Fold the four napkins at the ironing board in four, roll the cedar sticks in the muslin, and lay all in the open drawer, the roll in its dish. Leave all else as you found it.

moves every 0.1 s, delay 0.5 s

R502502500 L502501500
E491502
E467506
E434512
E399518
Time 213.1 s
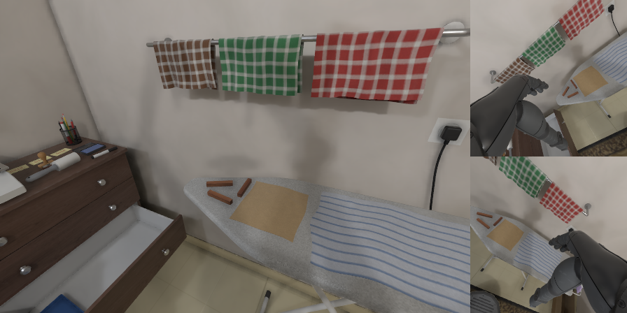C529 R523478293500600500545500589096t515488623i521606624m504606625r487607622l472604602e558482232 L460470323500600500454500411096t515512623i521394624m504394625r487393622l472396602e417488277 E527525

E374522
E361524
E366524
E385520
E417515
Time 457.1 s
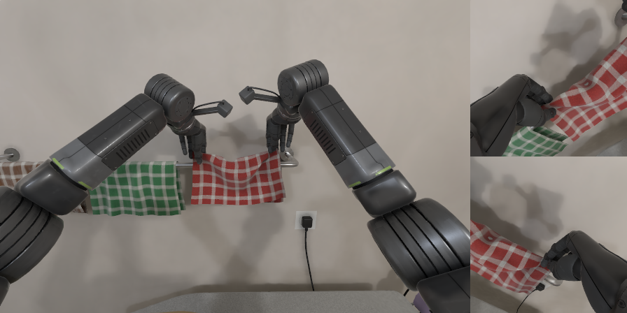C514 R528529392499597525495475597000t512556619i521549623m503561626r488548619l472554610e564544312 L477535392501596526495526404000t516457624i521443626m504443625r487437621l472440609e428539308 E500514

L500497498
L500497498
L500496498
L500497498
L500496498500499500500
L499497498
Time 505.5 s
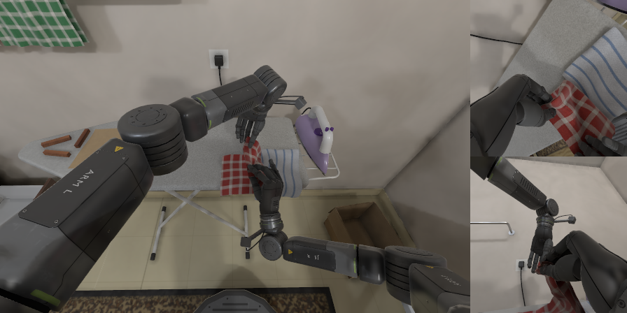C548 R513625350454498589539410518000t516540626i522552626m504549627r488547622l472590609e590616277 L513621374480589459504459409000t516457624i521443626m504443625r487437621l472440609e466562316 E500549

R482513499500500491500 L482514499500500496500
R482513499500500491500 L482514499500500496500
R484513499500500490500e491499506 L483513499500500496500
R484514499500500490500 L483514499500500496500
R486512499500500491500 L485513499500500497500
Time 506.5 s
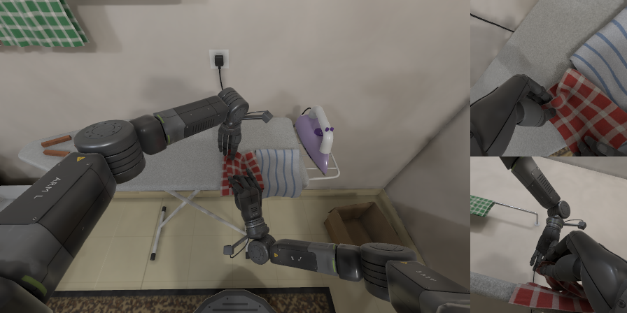C548 R499640350456513589508402519000t515540626i522552626m504549627r488547622l472590609e580619280 L498636374492591459498459409000t516457624i521443626m504443625r487437621l472440609e444571317 E500549

R500501499
hold
hold
hold
hold
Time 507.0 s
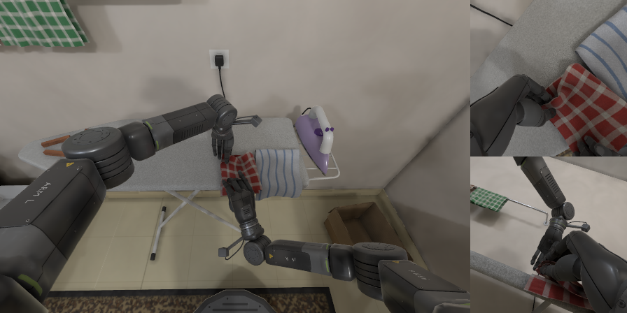C548 R494644350457517589498402519000t515540626i522552626m504549627r488547622l472590609e577620280 L494640373495591459496459409000t516457624i521443626m504443625r487437621l472440609e439574316 E500549

L501501500
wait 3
L499501499499500499500
L499502500496500499500
L498503501493500499500
L498503502491500500500
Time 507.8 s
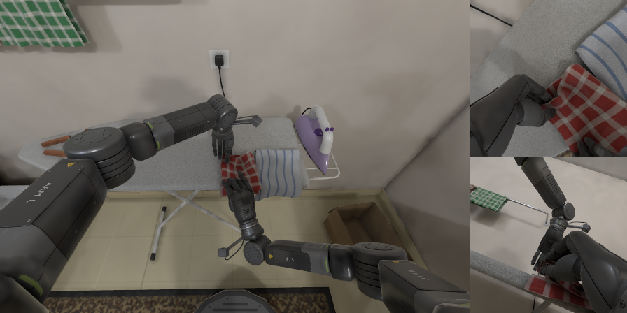C548 R494644350457518589498402519000t515540626i522552626m504549627r488547622l472590609e577620280 L494640374495591459497459409000t516457624i521443626m504443625r487437621l472440609e439574316 E500549

L497503502491500500500
L498502501491500499500
L498502500493500499500
L499502500495500499500
L499501499497500500500
hold
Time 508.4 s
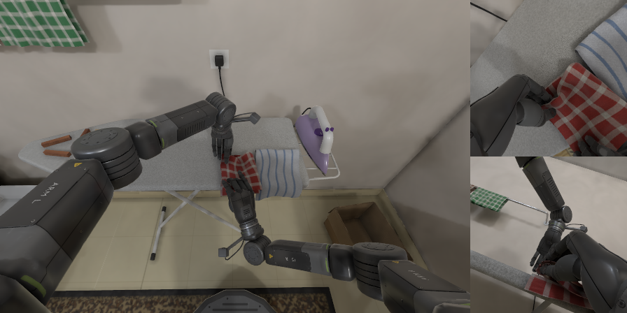C548 R494644350457518589498402519000t515540626i522552626m504549627r488547622l472590609e577620280 L493641374496587451496451413000t516457624i521443626m504443625r487437621l472440609e444574316 E500549

hold
hold
L500501500t500496498i500504498m500501499r500499500l500499500
Lt500506500i500496499m500495500r500496500l500494501
L500500501t500516500i500488499m500489500r500493500l500490501
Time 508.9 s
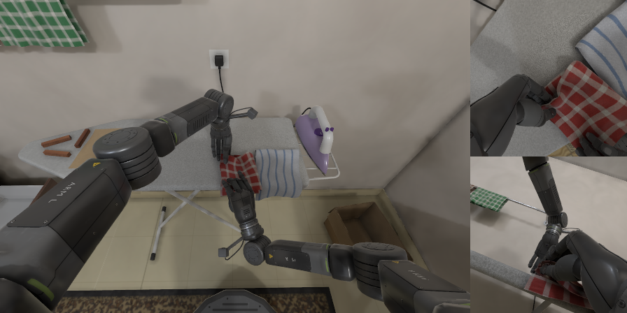C548 R494644350457518589498402519000t515540626i522552626m504549627r488547622l472590609e577620280 L493642374497581442495442419000t516457624i521443626m504443625r487437621l472440609e452574316 E500549

Lt500519500i500486500m500487500r500493500l500490500
L499499501l500492499
L499499501t499508500
L499499502l500498500
hold
hold
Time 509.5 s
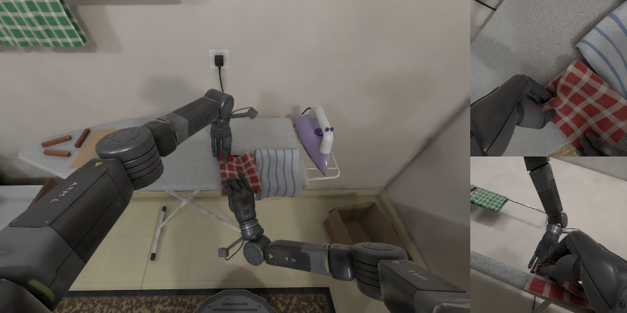C548 R494644350457518589498402519000t515540626i522552626m504549627r488547622l472590609e577620280 L493642374497581442496441419008t516462624i521440625m504438625r487433621l472434610e453573316 E500549

L500500500
hold
hold
hold
L499496501501499500500t500505500i500494500m500495500r500494500l500495500
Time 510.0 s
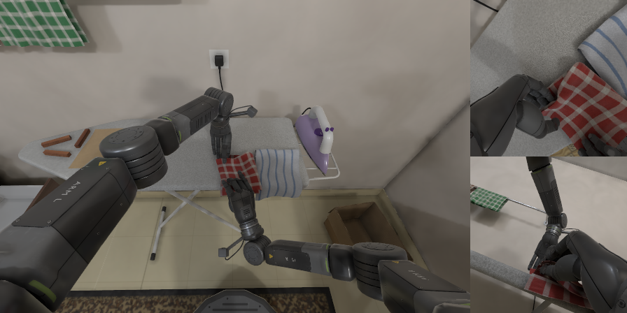C548 R494644350457518589498402519000t515540626i522552626m504549627r488547622l472590609e577620280 L492641376497581441496441419033t515477624i521430625m504429625r487429621l473427609e455573316 E500549

L498491504503499500500
L497485507506500500500
L495482506509500500500
L493479503511501500500l500499500
L492479499513501499500e456489502
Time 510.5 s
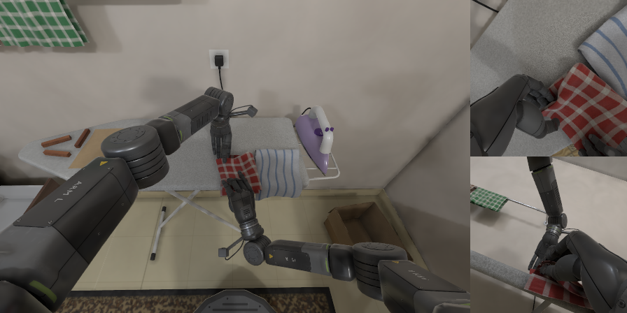C548 R494644350457518589498402519000t515540626i522552626m504549627r488547622l472590609e577620280 L493641376497581442496441419034t515478624i521429625m504429625r487429621l473427609e456573316 E500549

L491479497514502498500e456487500
L489480496514502498500
L488481495514503498500
L487482494514503498500
L485483493514503499500
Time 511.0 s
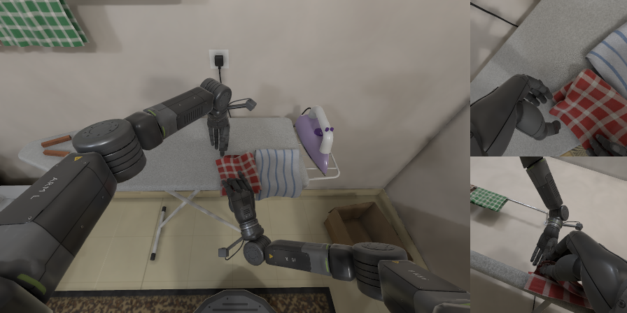C548 R494644349457518589498402519000t515540626i522552626m504549627r488547622l472590609e577620280 L491632379497588453496453412044t515482624i521424625m504424625r487423621l473422609e445570317 E500549

L484484492514502499500
L483487491513502499500
L484490491511502498500
L487493492509502499500
L491495494506501499500
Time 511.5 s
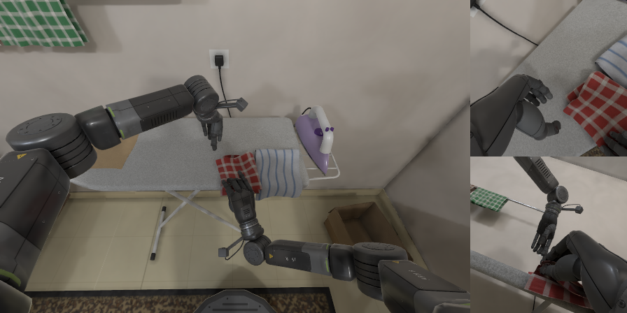C548 R494643350457518589498402519000t515540626i522552626m504549627r488547622l472590609e578620280 L485622378498597477491477403044t515482624i521424625m504424625r487423621l473421609e424565315 E500549

L496498496503501500500
L499500498
hold
hold
R500501499500500499500t500509497i499493498m500498498r500502500l500498501
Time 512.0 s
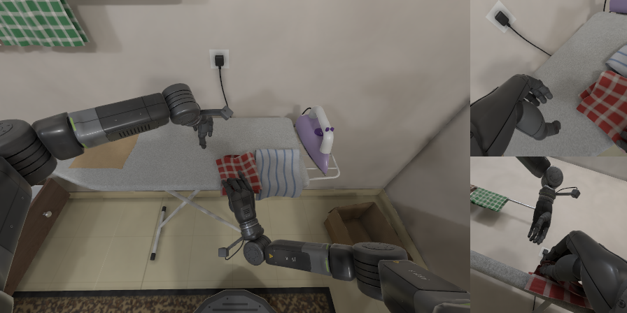C548 R494643350457518589498402519000t515540626i522552626m504549627r488547622l472590609e578620280 L477617376499600498487498401044t515482624i521424625m504424625r487423621l473421609e409564309 E500549

R500501498500500498500t500500499i499503500m500507499r499510501l500493502
R500501498500500497500t500489499i499513501m500516500r500515500l500487501
R499501499500500497500t500486498i499517499m501518499r498521501l502484500
R499501499500500497500t500486499i500516499r500511500l501489499
R499501499500500497500t500492499i500509498m500507499r500505499l500495499
R500502499500500497500t500493500i500503500r501503499l499498499
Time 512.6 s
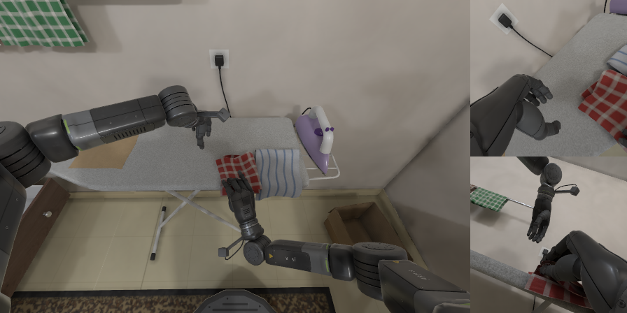C548 R494644350457518589498402519000t515540626i522552626m504549627r488547622l472590609e578620280 L476616375500600499487499401044t515482624i521424625m504424625r487423621l473421609e406564308 E500549

R500502499t500493501
Rt500492501
hold
Rt499492501
Rt499491502
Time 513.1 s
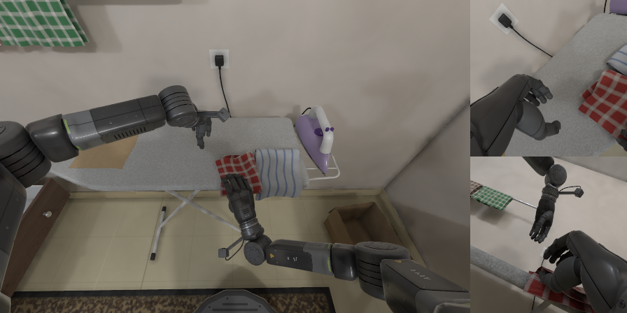C548 R494643349458520589493402519024t515529624i521569625m504568625r487566622l473572610e579619280 L476616375499600499487499401044t515482624i521424625m504424625r487423621l473421609e406564308 E500549

hold
Rt499489502i500502500m500502500r500502500l500502500
R502504497t499483501i500507500m500507500r500507500l500507500
R503505494t499481500
R504505488t500486500
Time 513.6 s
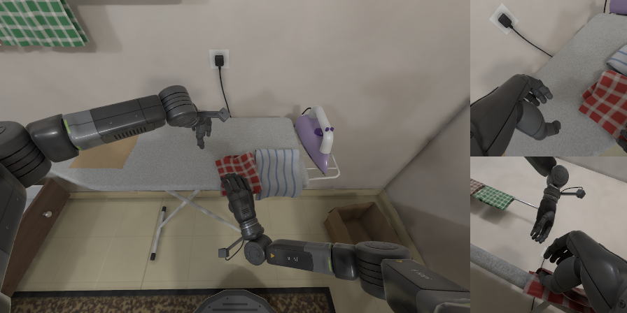C548 R494643349459521589491402519026t515528623i521569626m504569625r488570622l472571609e579619281 L476616375499600499487499401044t515482624i521424625m504424625r487423621l473421609e406564308 E500549

R505502484t501502499
R507502480t501507500
R508502479500499500500t500507500
R509500480499500499500t500504500
R509497482497501498500
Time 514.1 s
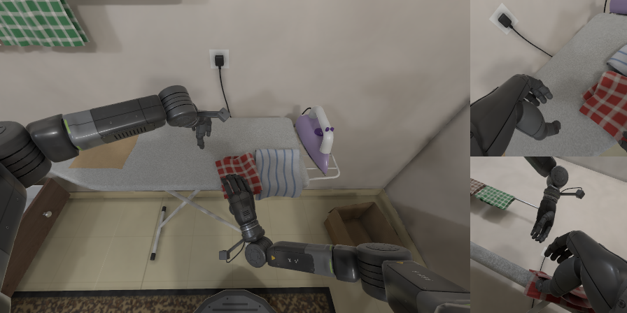C548 R494644348459521589491402519049t514511625i521575626m504575625r487576622l472578609e580619280 L476616375500600499487499401044t515482624i521424625m504424625r487423621l473421609e406564308 E500549

R510493482496502498500
R510490483496502499500
R510488485496502499500
R510487487497502499500
R509488490498502499500
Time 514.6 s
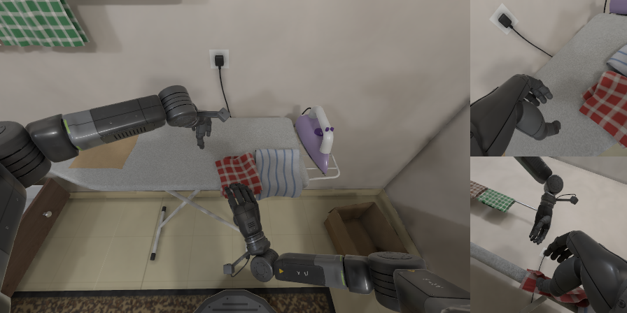C548 R498645338459522588490403520044t515517625i521576626m504576625r487576622l472578609e585620276 L476616375499600499487499401044t515482624i521424625m504424625r487423621l473421609e406564308 E500549

R507491493498502499500
R504495496
hold
hold
hold
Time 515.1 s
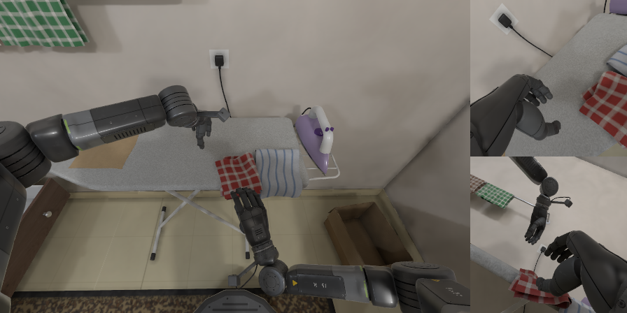C548 R503639331463529588489404527044t515517624i521576626m504576625r487576622l472578609e594618271 L476616375499600499487499401044t515482624i521424625m504424625r487423621l473421609e406564308 E500549

hold
hold
hold
hold
hold
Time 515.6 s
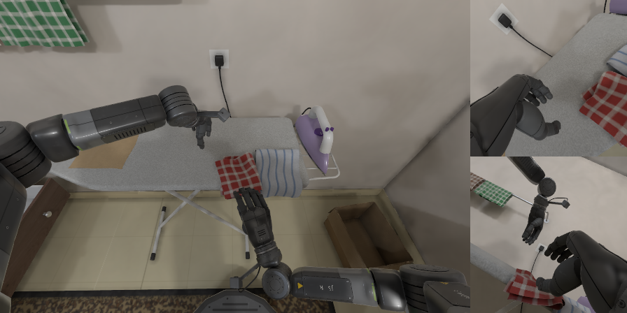C548 R504637330464531588488405529044t515517624i521576626m504576625r487576622l472578609e597617269 L476616375499600499487499401044t515482624i521424625m504424625r487423621l473421609e406564308 E500549

R505494501499500499500t500501500i500499500r500499500l501499500e508493504 L499494498502500499500t500499500r500501500l500501500
R511486503498500499500m500499500 L498487496504500499500t501495500i499503500m500501500
R518475506497501499500 L496478494507500499500t500499500i500501500
R522468508496502499500t500501500 L496472492508501499500i500501500e486488493
R526461510495502498500 L495466491509501499500t500502500e484483492
R528457511495502498500 L494463491510501498500
R527455512495502498500 L494462492511501498500
R525453513495502498500e526467505 L495461492511501498500
R521454513494502498500e522466508 L496461493511501498500
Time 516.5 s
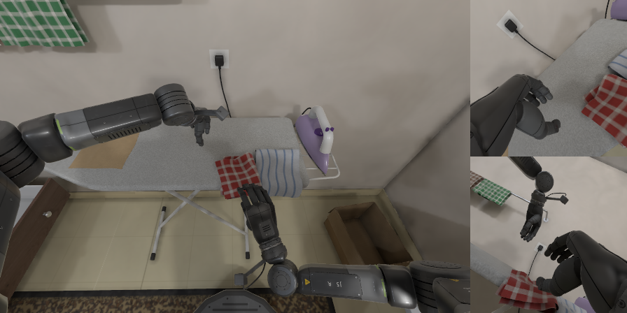C548 R508632331465534587487406531043t515518624i521575626m504575625r488576622l473577609e602613270 L476611374501600504487504401040t515480624i521425625m504425625r487424621l473422609e404563307 E500549

R518453513494502498500e518468508 L496462493510501498500
R513453514494503498500e512470512 L497461494509501499500
R509452514493503498500e508471517 L497461495507501499500
R506452514492503498500e504469522 L498460496506501499500
R506451514492502498500 L498460496505500499500
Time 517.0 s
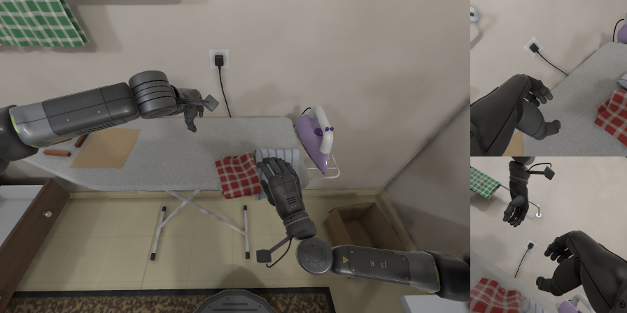C548 R521610338469543585485410541042t515518624i521575626m504575625r488576622l473577609e616599271 L473592371504597522485523404042t515482624i521425625m504425625r487424621l473422609e396556302 E500549

R505451514492502498500 L499460496504500499500
R505451515491503498500 L499460496503500499500
R505451515491503498500e496460524 L499460496503500500500e501479499
R504450515491503498500 L498460496504500500500e502477498
R504450515491502498500 L499460497504500499500
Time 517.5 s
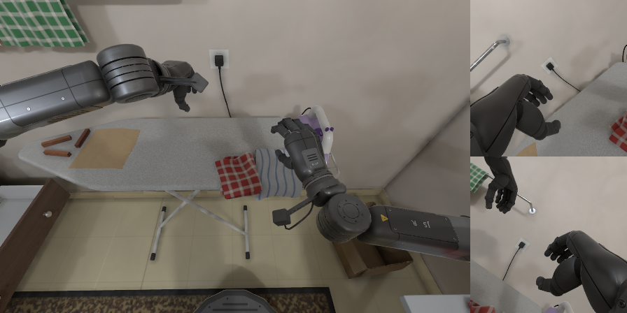C548 R528586345475554580484416552042t515518624i521575626m504575625r488576622l473577609e622584277 L472572369506593536484537408042t515482624i521425625m504425625r487424621l473422609e392550299 E500549

R503449515491502498500 L499459497504500499500
R503450515491503498500 L499461497504500499500
R502447516491503498500 L499459497504500499500
R501448516492502498500 L499460497504500499500
R501449515492502498500e481462515 L499460497504500500500
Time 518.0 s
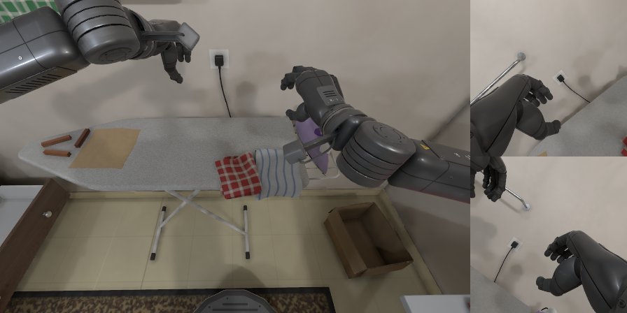C548 R531561353481566572484425564042t515518624i521575626m504575625r488576622l473577609e621566288 L471552368507590542485543411042t515482624i521425625m504425625r487424621l473422609e392541298 E500549

R501451515492502498500e479461513 L499462497504500500500
R500456513493502498500 L500467497503500499500e506482498
R500467510495502499500 L500474498503500499500
R500476507497502499500 L500481498
R500487503 L500490499
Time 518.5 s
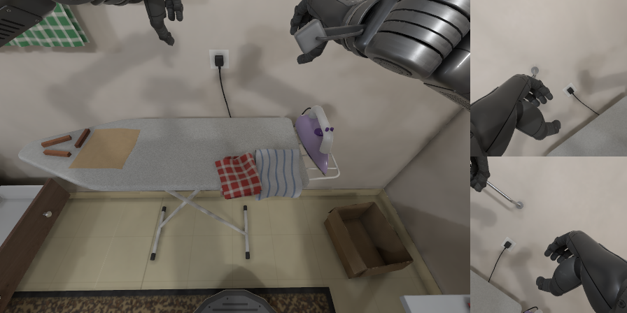C548 R533535361486578562484437576042t515518624i521575626m504575625r488576622l473577609e614548298 L471531367509587548485549414042t515482624i521425625m504425625r487424621l473422609e394533298 E500549

L500497499
hold
hold
hold
R500501499 E500498
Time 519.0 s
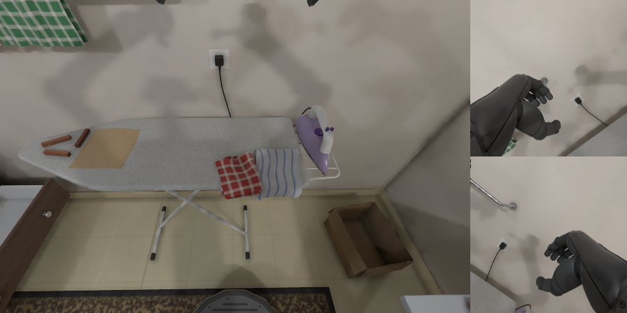C548 R533515367490585553485447583042t515518624i521575626m504575625r488576622l473577609e605533303 L471515367509585552486553417042t515482624i521425625m504425625r487424621l473422609e397526297 E500549

E500482
E500452
E500418
E500394
E500390
E500407
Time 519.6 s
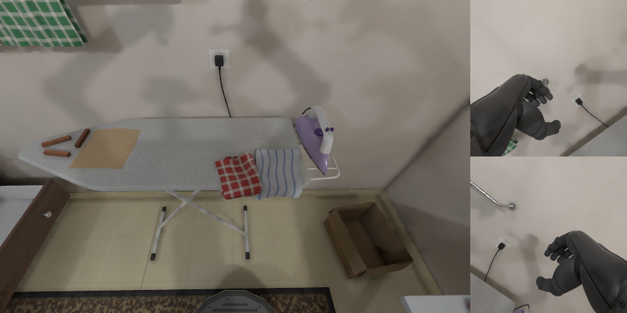C548 R533514367491584553485447583042t515518624i521575626m504575625r488576622l473577609e604532303 L471514367509585552486553417042t515482624i521425625m504425625r487424621l473422609e397525297 E500548

E500439
hold
hold
hold
hold
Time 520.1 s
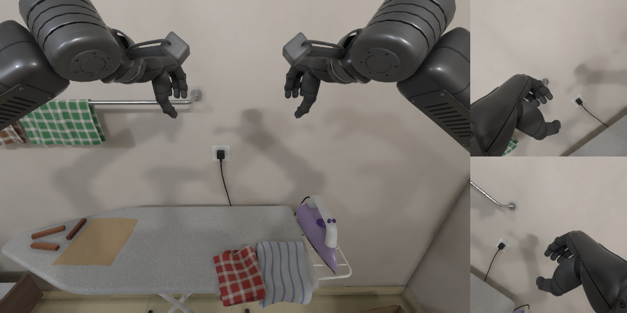C523 R533522363491585553485447583042t515518624i521575626m504575625r488576622l473577609e604541298 L471522363509585552486553417042t515482624i521425625m504425625r487424621l473422609e397534293 E500523

hold
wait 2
B501503500
B502508500
B503514500
B504520500
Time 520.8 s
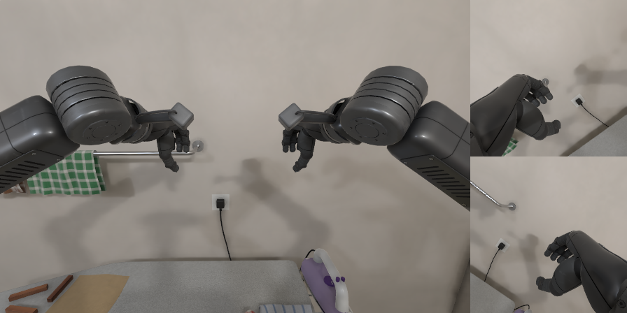C514 R533526362491585553485447583042t515518624i521575626m504575625r488576622l473577609e604544298 L471526362510585552486553417042t515482624i521425625m504425625r487424621l473422609e397537293 E500514

B506526499
B507532499
B508537499
B509542500
B511547500
B512552499
